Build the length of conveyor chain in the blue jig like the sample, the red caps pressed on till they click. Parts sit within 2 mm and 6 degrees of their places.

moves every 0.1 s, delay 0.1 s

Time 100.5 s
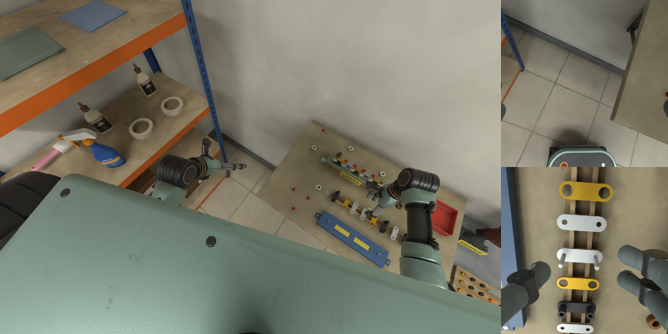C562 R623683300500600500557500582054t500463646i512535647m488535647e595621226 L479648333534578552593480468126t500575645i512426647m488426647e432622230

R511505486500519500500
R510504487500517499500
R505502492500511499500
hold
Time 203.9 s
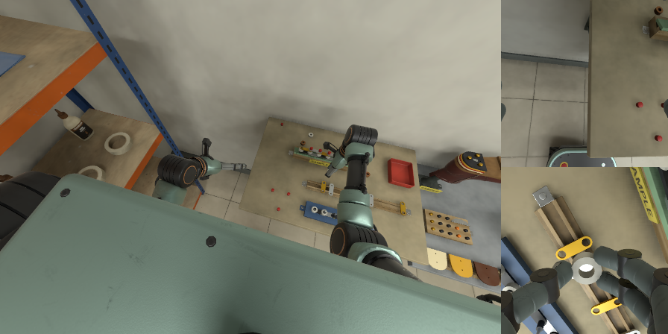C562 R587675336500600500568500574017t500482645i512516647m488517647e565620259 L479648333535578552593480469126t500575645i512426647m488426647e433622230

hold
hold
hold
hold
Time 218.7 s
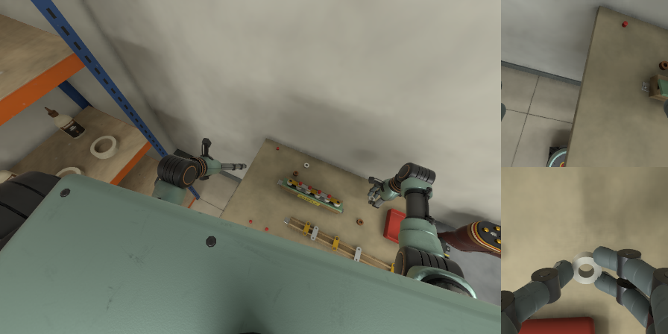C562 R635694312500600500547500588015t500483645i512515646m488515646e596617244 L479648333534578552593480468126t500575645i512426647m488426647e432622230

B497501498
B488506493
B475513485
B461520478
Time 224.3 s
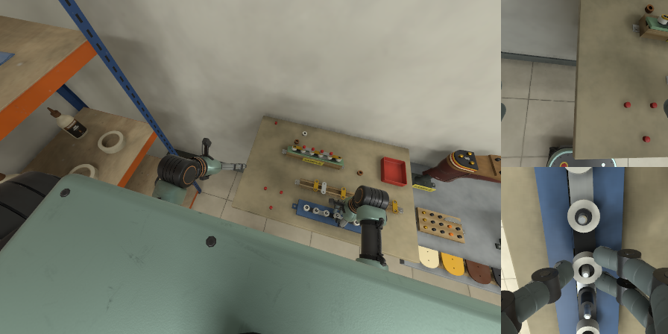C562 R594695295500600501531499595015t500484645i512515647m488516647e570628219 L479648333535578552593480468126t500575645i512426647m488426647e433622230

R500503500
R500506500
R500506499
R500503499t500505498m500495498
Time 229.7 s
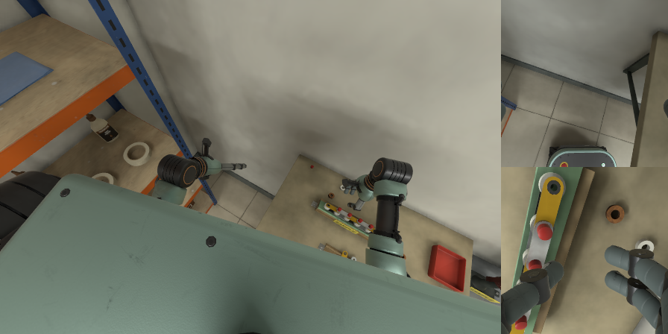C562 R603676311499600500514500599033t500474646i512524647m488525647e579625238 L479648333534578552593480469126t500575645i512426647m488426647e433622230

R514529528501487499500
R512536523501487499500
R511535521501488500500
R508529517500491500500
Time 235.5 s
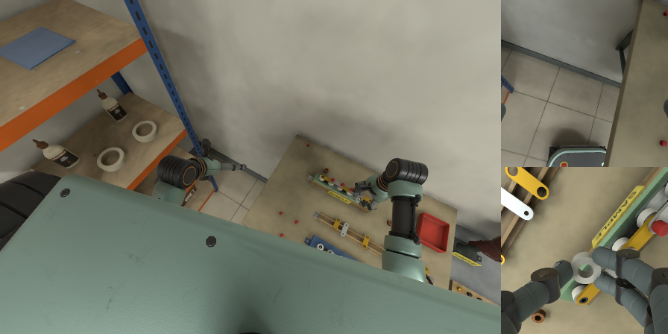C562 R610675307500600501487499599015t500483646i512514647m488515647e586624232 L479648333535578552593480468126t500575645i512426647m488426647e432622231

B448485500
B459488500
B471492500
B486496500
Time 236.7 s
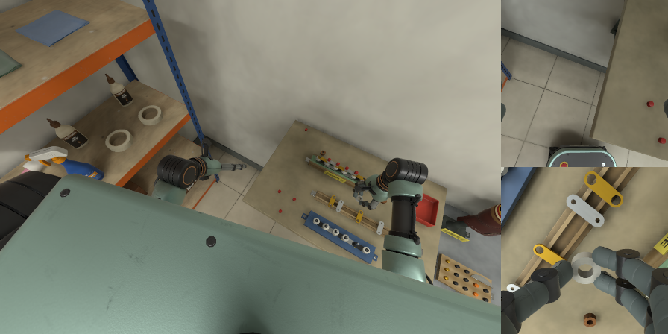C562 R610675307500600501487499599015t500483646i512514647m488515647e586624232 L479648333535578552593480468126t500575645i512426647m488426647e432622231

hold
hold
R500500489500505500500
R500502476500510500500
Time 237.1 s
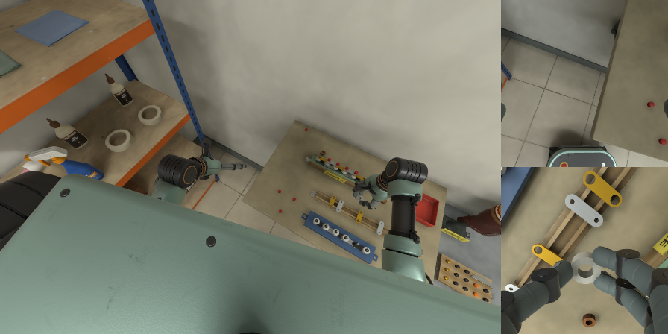C562 R610675306500600501488499599015t500483646i512514647m488515647e586624231 L479648333534578552593480469126t500575645i512426647m488426647e432622230

R500505464500515500500
R501507459500518499500
R501509459500519499500
R500511460500519500500
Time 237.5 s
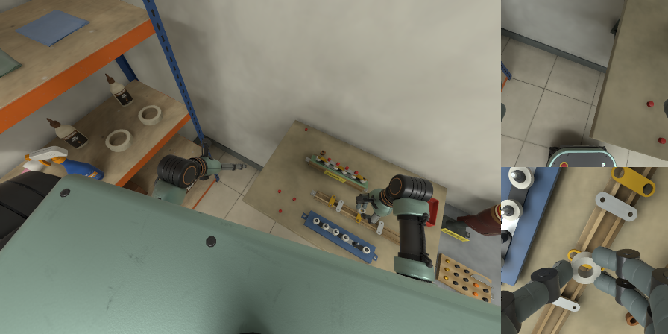C562 R610678291501600500513500599015t500483646i512514647m488515647e590623214 L479648333535578552593480468126t500575645i512426647m488426647e432622230

R500513461500519500500
R500515461500519500500
R500516462500519500500
R501516463500518499500t500508497i500496499
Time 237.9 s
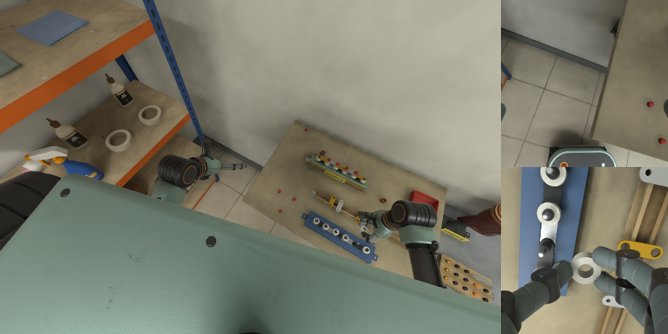C562 R610684275501600500539500592015t500483646i512514647m488515647e594617198 L479648333535578552593480468126t500575645i512426647m488426647e432622230

R500514469500515499500
R500511477500511500500
R500506488500507500500
R499502496
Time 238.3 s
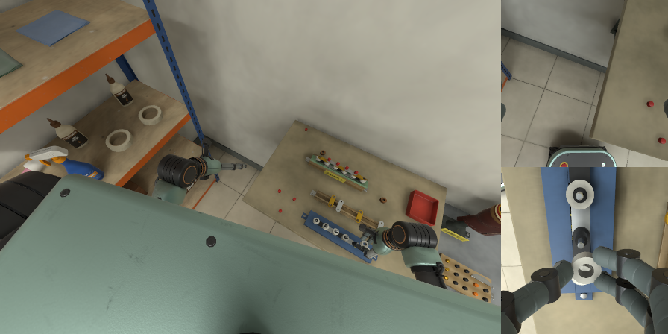C562 R611689265502600500554499584015t500483645i512515647m488515647e596613190 L479648333534578552593480468126t500575645i512426647m488426647e432622231

hold
hold
hold
hold
R496500500505500498500
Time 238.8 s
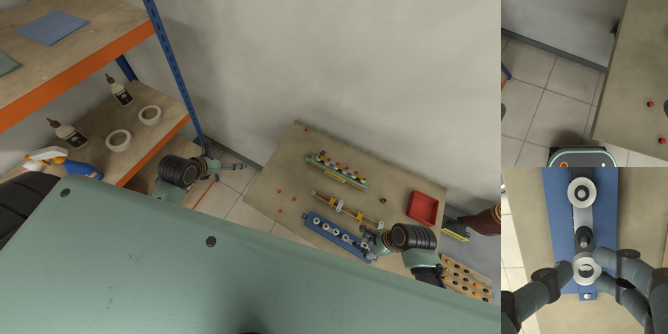C562 R610689265502600500555499584015t500483645i512515647m488515647e595613189 L479648333534578552593480468126t500575645i512426647m488426647e432622230

R492500501509500496500
R488501501510500495500
R489501502510499495500
R493503501507500496500
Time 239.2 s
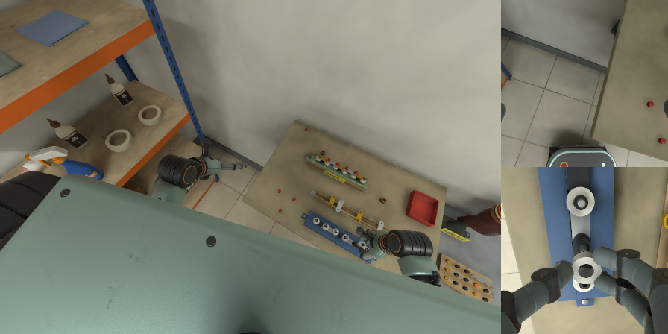C562 R607690266507599511554487583015t500483645i512515647m488515647e591612183 L479648333534578552593480468126t500575645i512426647m488426647e432622230

R497505500
R499508500500500500500
R500509500
R500507500
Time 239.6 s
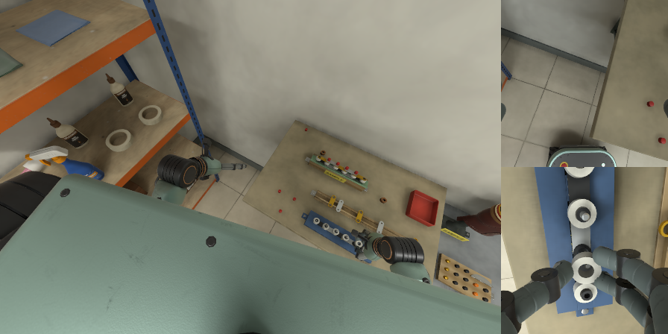C562 R607692267510598515554482583015t500483645i512515647m488515647e588612183 L479648333535578552593480468126t500575645i512426647m488426647e433622231

R500504500
R500502501
R501501502498500501500
R502501503493500504500
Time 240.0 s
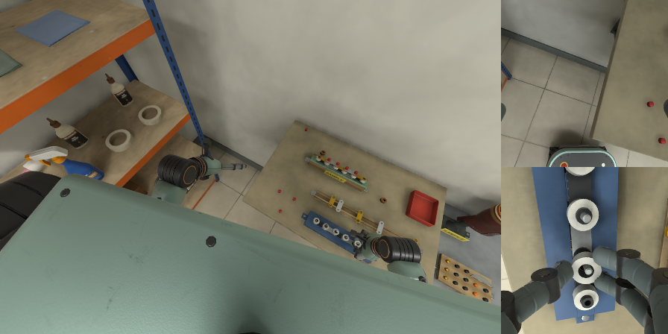C562 R607694267509599514553483583015t500483645i512515647m488515647e587614185 L479648333534578552593480468126t500575645i512426647m488426647e433622230

R502502503489500507500
R501501502491500506500
hold
hold
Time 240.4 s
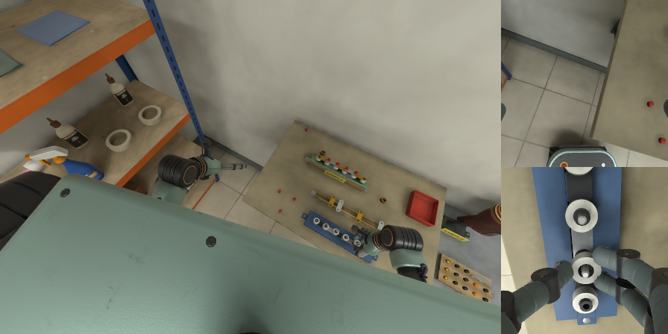C562 R607695267502600503554497584015t500483645i512515647m488515647e589617191 L479648333534578552593480468126t500575645i512426647m488426647e432622230

R499499499
hold
hold
R499503499
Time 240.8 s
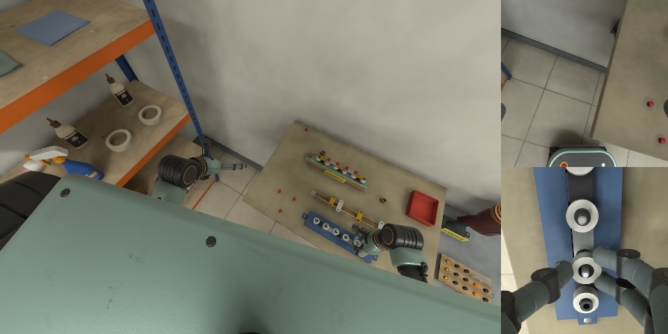C562 R607695268502600503554497584015t500483645i512515647m488515647e589617191 L479648333534578552593480468126t500575645i512426647m488426647e433622231

R499507499
R499507499
R499504500t500505498i500496499m500495498
Rt500502500i500499500m500498500
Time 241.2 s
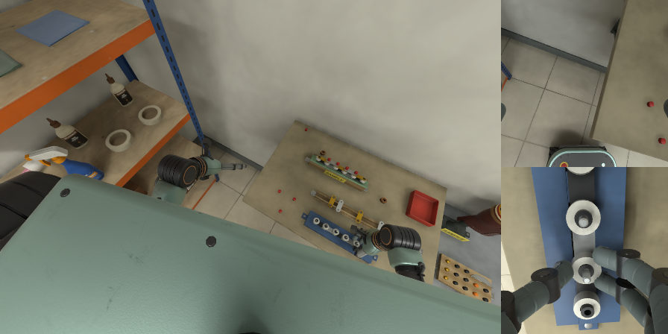C562 R607698267502600503554497584015t500483645i512515647m488515647e587617192 L479648333534578552593480468126t500575645i512426647m488426647e432622230

Rt500499500i500501500m500501500
Rt500498500i500502500m500502500
Rt500497500i500504500m500503500
Rt500496500i500505500m500504500
Rt500493500i500508500m500508500
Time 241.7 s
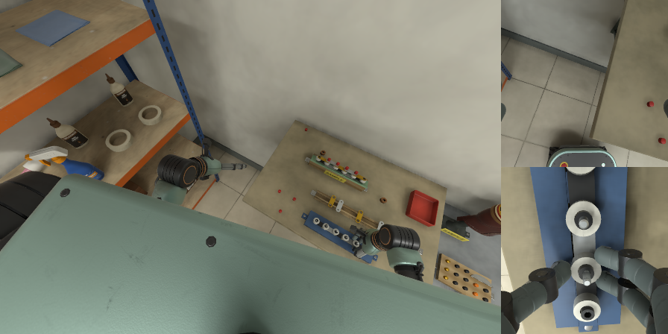C562 R607698267502600503554497584019t500481646i512517647m488517647e587618192 L479648333534578552593480468126t500575645i512426647m488426647e433622230

Rt500496500
Rm500504500
Ri500501500
Rm500500499
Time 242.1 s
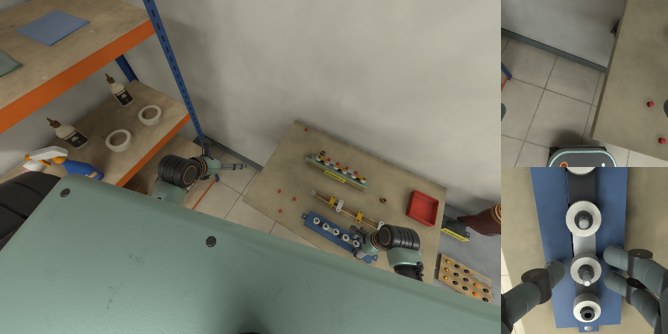C562 R607698267502600503554497584032t500475646i512524646m488524646e587618192 L479648333534578552593480468126t500575645i512426647m488426647e432622230

Ri500500499
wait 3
R500487499
R500475499
R500469499
R499472500
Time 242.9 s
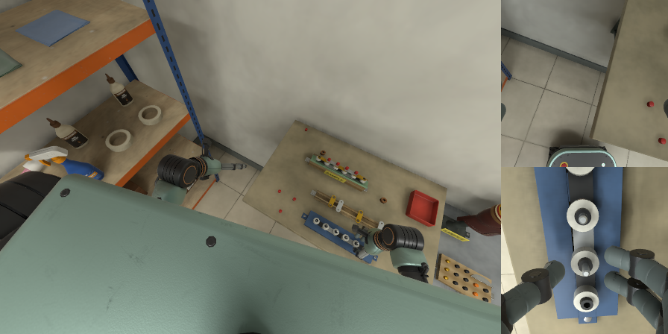C562 R607692267502600503554497584032t500475646i512524646m488524646e592614189 L479648333535578552593480468126t500575645i512426647m488426647e433622230

R499483500
hold
hold
hold
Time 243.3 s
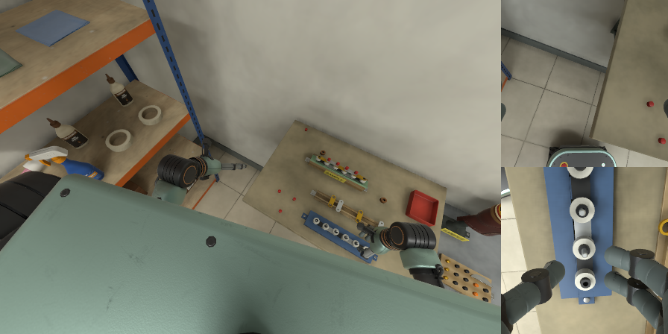C562 R607686267502600503554497584032t500475646i512524646m488524646e594613189 L479648333534578552593480468126t500575645i512426647m488426647e432622230

Rt500497501i500502501m500503501
Rt500485504i500514504m500514504
Rt500467504i500529504m500532504
Rt500460500i500543500m500538500
Rt500466496m500536496
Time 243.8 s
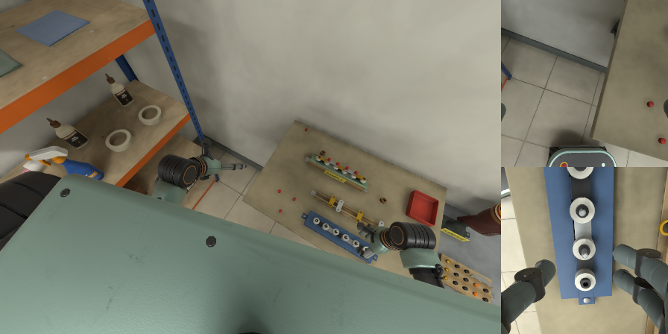C562 R607686267502600503554497584073t500454650i512543651m488544651e594613189 L479648333534578552593480468126t500575645i512426647m488426647e432622230

Rt500480496i500523496m500523496
Rt500488497
Ri500505498
hold
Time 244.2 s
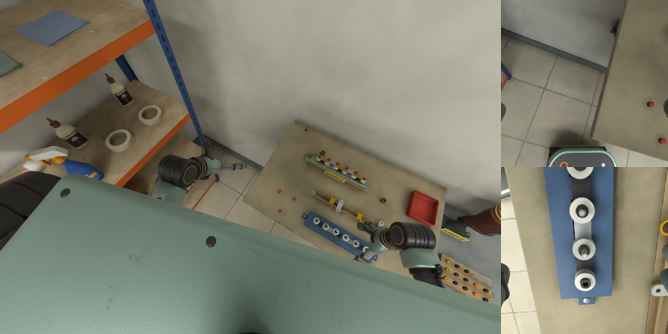C562 R607686267502600503554497584126t500427646i512572648m488573647e594613189 L479648333534578552593480468126t500575645i512426647m488426647e432622230

R498499503500496500500t500509500i500493500m500492500
R496499510500490500500t500513500i500488500m500488500
R495500517499484500500i500489500
R494500519499482500500t500509499i500490499m500490499
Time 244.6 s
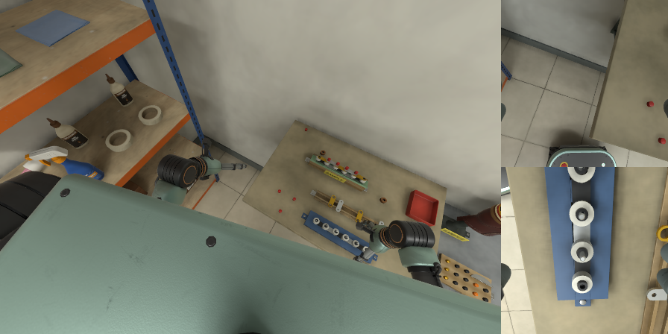C562 R606686270501600503546497588113t500434646i512564647m488564647e591616192 L479648333534578552593480468126t500575645i512426647m488426647e432622231

R494501520500481500500t500507499i500490499m500490499
R494501519500482500500t500506500i500489500m500489500
R494502518500481499500t500506500i500488500m500488500
R494502518500481499500t500507500i500488496m500488497
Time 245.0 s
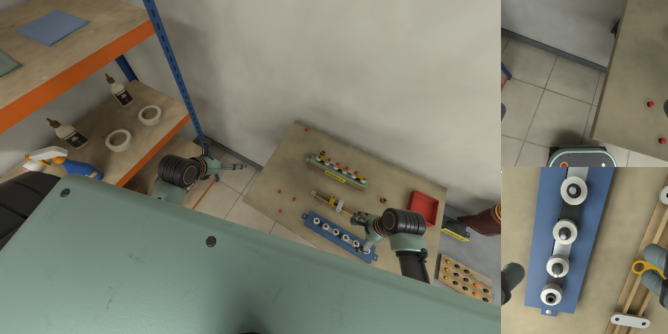C562 R604687278500600502522498598092t500443646i512552647m488552647e585622201 L479648333534578552593480468126t500575645i512426647m488426647e433622230

R494502518500482500500t500508500i500488492m500488493
R494502519499482500500t500508500i500487486m500487487
R494503518499482500500t500508498i500488488m500488487
R494504518500482500500t500509495i500489492m500489491
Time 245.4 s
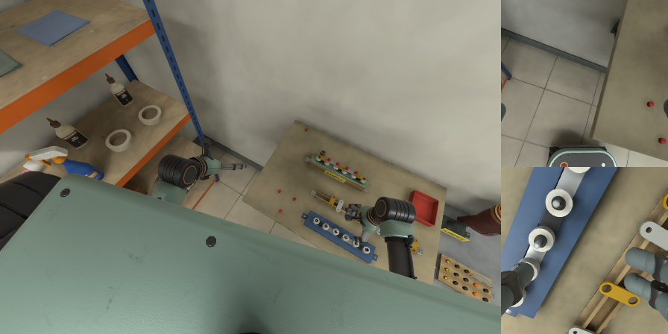C562 R602688286500600502495498600066t500452646i512535636m488535637e580625210 L479648333534578552593480468126t500575645i512426647m488426647e433622230

R494504518500481500500t500509491i500490497m500490496
R494504518500481499500t500511488i500494499m500491499
R494504518500481499500t500511488i500494499m500494499
R494505517500482500500t500509492i500494499m500495499
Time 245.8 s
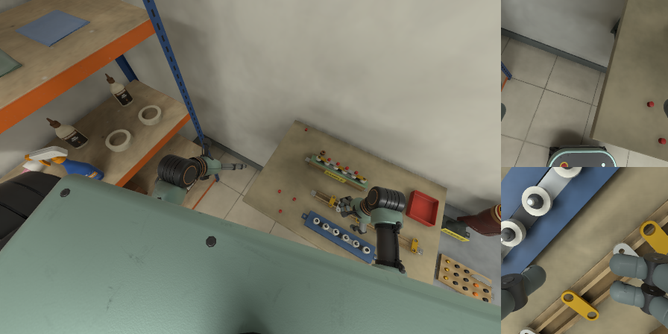C562 R600690294500600501469499595042t500465635i512524631m488524631e576627218 L479648333534578552593480469126t500575645i512426647m488426647e433622230

R494506518500481500500t500507497
R494506518500481500500t500506500i500497500
R494506518500481500500t500505500
R494506517500482500500
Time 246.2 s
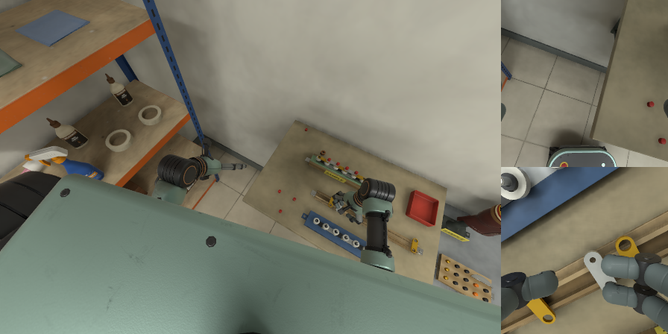C562 R598693301500600501445499583029t500474630i512519630m488520630e573628226 L479648333534578552593480469126t500575645i512426647m488426647e433622230

R495507517500482499500t500507497i500496498m500496498
R494507517500481500500t500501500i500499500m500499500
R495507516500482500500t500506498i500495498m500495499
R495506515500483500500t500501501i500502501m500501501
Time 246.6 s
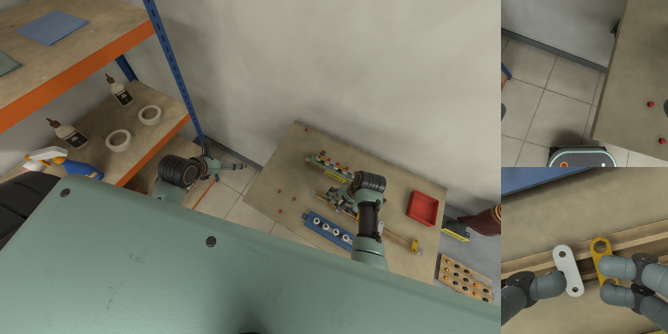C562 R596696308500600500427500569022t500479628i512517630m488518629e571627232 L479648333534578552593480469126t500575645i512426647m488426647e433622230

R496505511500487499500
R498502505500493500500
R499500501500498500500t500499501
hold
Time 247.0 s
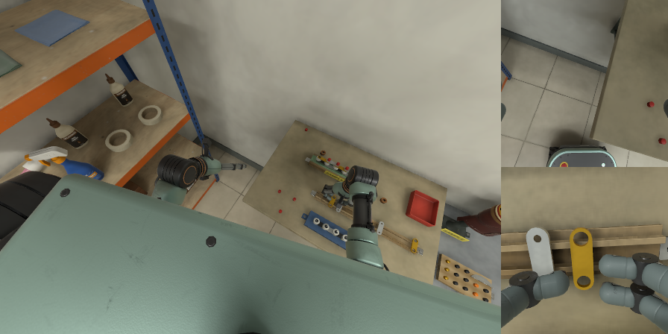C562 R595698312500600500416500554021t500480629i512519630m488519630e570627238 L479648333535578552593480469126t500575645i512426647m488426647e433622230

hold
R500506498
R499513497
R499515497
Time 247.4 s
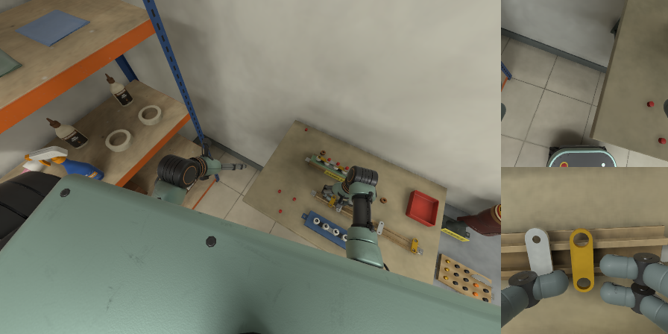C562 R594701312500600500416500554022t500480629i512519630m488519630e570627238 L479648333535578552593480468126t500575645i512426647m488426647e433622230

R499512499
R500506500
R500502499
hold
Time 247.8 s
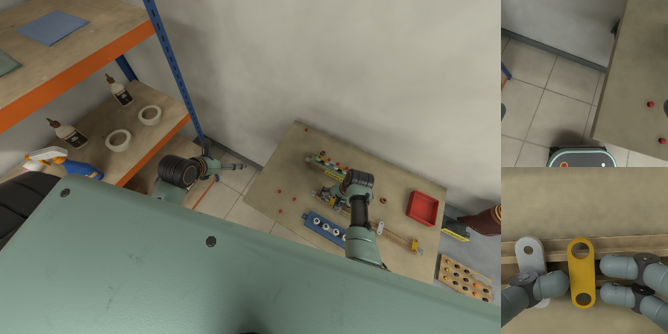C562 R594704312500600500416500554022t500480629i512519630m488519630e570626239 L479648333535578552593480468126t500575645i512426647m488426647e433622230

Rt500504500i500496500m500496500
Rt500505500i500495500
Rt500504501i500495500m500495500
Rt500498501i500495500m500495500
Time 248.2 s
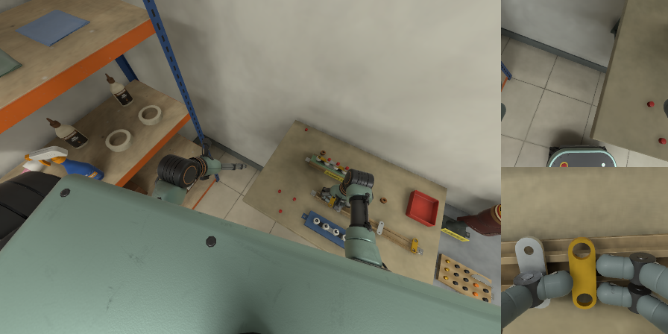C562 R594704312500600500416500554014t500484629i512515631m488516630e570626239 L479648333534578552593480468126t500575645i512426647m488426647e433622230

Rt500498501i500499500m500500501
Rt500501499i500499499m500499499
Rt500503499
Rt500504499i500498499m500498499
hold
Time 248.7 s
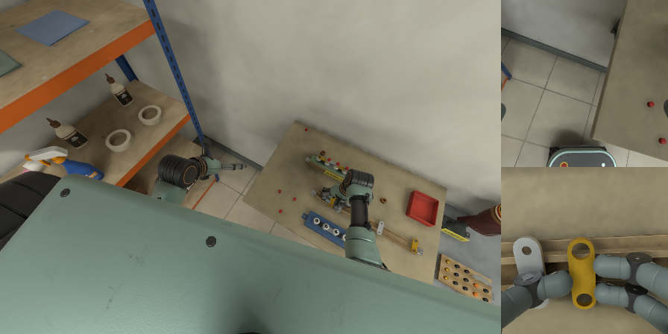C562 R594704312500600500416500554014t500483629i512515630m488515630e570626239 L479648333535578552593480468126t500575645i512426647m488426647e433622230

hold
R499495499
R499490498500501500500
R498488496500508500500i500497499
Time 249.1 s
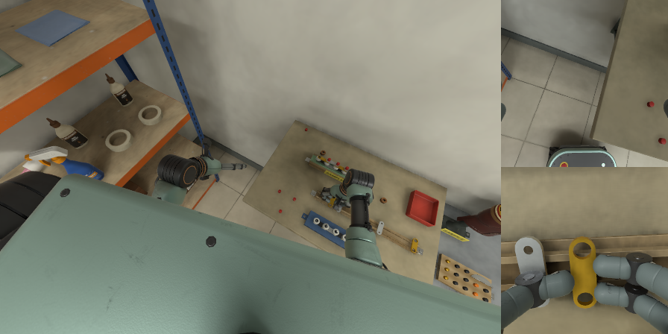C562 R594702312500600500416500554013t500484629i512514630m488514630e569627238 L479648333534578552593480468126t500575645i512426647m488426647e433622230

R497489492500516500500t500504498i500496499m500497499
R496490489500520500500m500496499
R496491489500520500500t500505497i500495498m500496498
R496491489500520500500t500506497m500495498
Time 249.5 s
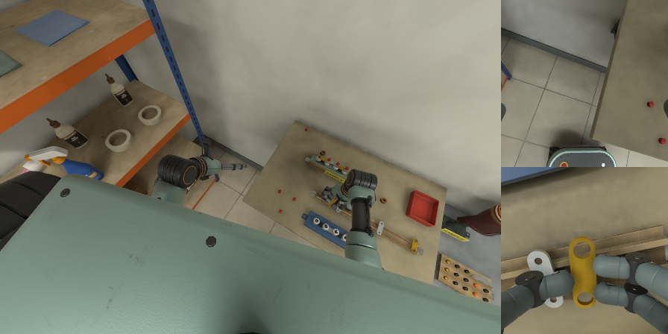C562 R593699309500600500432500573013t500484629i512514631m488514631e568627234 L479648333535578552593480468126t500575645i512426647m488426647e433622230

R496491490500520500500
R496491490500520500500
R496491490500520500500
R495491490500521500500
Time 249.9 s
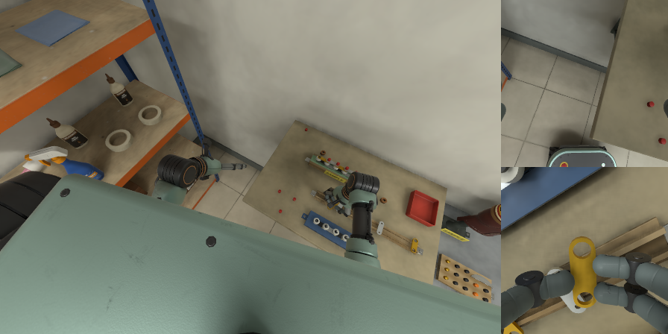C562 R591695305500600500456500590013t500484629i512514631m488514631e567628229 L479648333534578552593480468126t500575645i512426647m488426647e433622230

R495491490500520500500
R495491489500520500500
R496492489500520500500
R496493489500520500500
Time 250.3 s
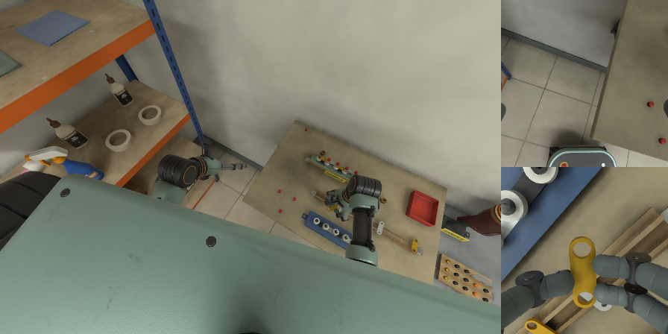C562 R590692301500600500480500598013t500484629i512514631m488514631e566628226 L479648333535578552593480468126t500575645i512426647m488426647e433622230

R496494489500520500500
R495495489500520500500
R494497487500520500500
R495500488500520500500
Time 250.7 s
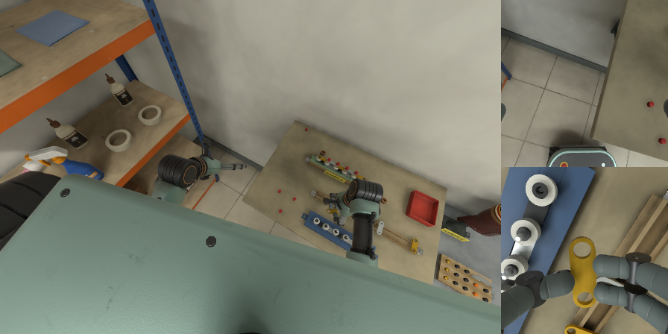C562 R587690297500600500512500599013t500484629i512514631m488514631e563629221 L479648333534578552593480468126t500575645i512426647m488426647e433622230

R495503487500521501500
R495504488500520501500
R495505488500520500500
R495506490500520500500
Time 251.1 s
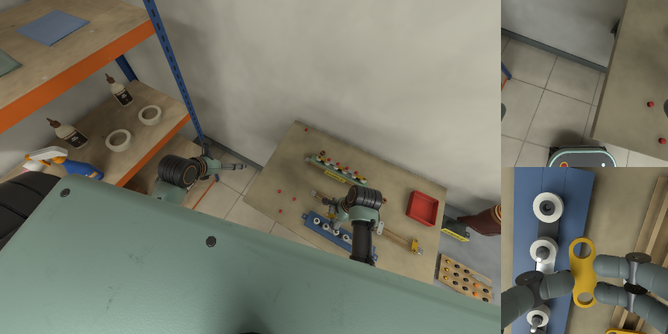C562 R585692292499600500540500592013t500484629i512514631m488514631e562628216 L479648333535578552593480468126t500575645i512426647m488426647e433622230

R496506491500518500500
R497504494500512500500
hold
hold
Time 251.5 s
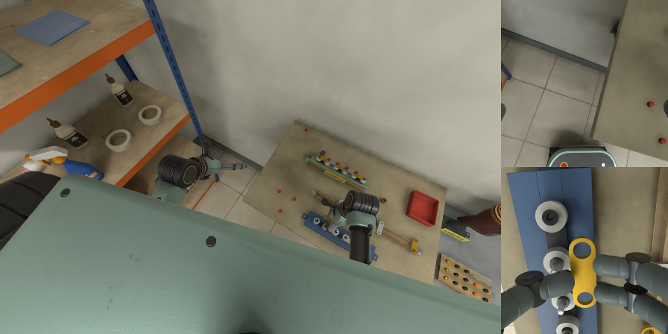C562 R584694290499600500555500583013t500484629i512514631m488514631e561628214 L479648333535578552593480468126t500575645i512426647m488426647e433622230

hold
R492500496503499498500
R484500493507499496500
R479499491509499495500
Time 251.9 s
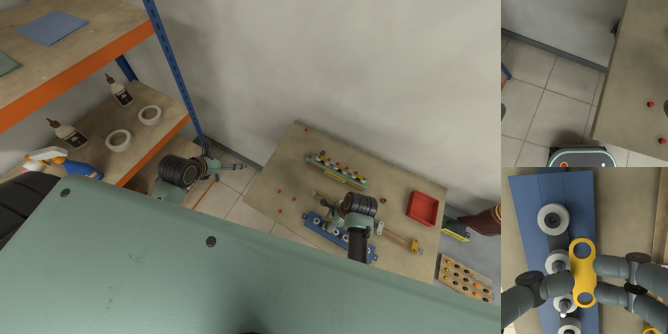C562 R581694288502600504555495584013t500484629i512514631m488514631e556628210 L479648333534578552593480469126t500575645i512426647m488426647e432622230

R481498492509500495500
R488500495505500496500
R496503498502500498500
R500506500502500499500
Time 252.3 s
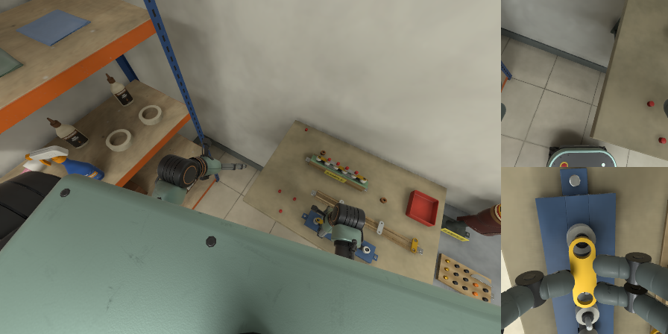C562 R577694287508599512554486583013t500484629i512514631m488514631e547626206 L480648333535578552593480468126t500575645i512426647m488426647e433622231

R501509500502500499500
R500507499
R500505499501500500500
hold
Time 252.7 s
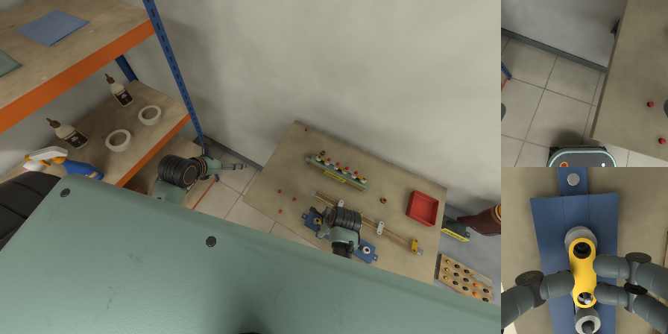C562 R576697287508599514554484583013t500484629i512514631m488514631e546626205 L479648333534578552593480468126t500575645i512426647m488426647e433622230

R500502500
R500501501499500500500
R501501501497500502500
R501501501495500503500
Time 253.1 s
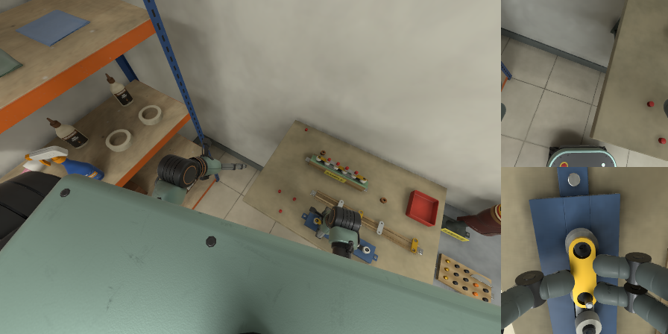C562 R577698288507599513554485583013t500484629i512514631m488514631e548626206 L479648333535578552593480468126t500575645i512426647m488426647e433622230

R501501500493500504500
R501501500493500504500
R500500499494500504500
R500500499
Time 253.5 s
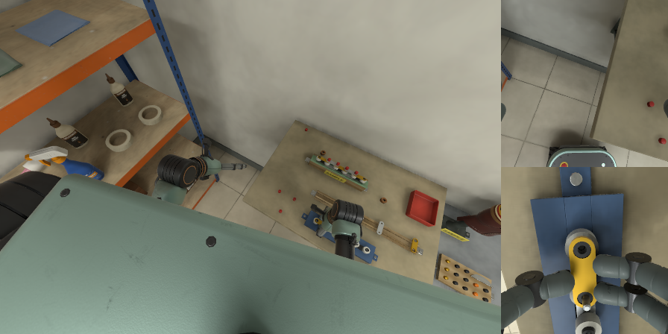C562 R577699287502600504555496584013t500484629i512514631m488514631e551627210 L479648333535578552593480468126t500575645i512426647m488426647e433622230

hold
Rt500507496i500496499
hold
hold
